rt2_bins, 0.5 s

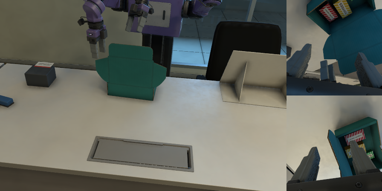R 650 -162 974, -4 3 -100, -99 15 4, 59. L 471 -41 1041, 53 -14 -83, 60 76 25, 85. Base. Camera 1714 274 1483, -82 -16 -55, -22 97 4

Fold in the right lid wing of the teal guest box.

0 128 128 128 128 128 128 94 162 138 143 154 142 69 26 128 128 128
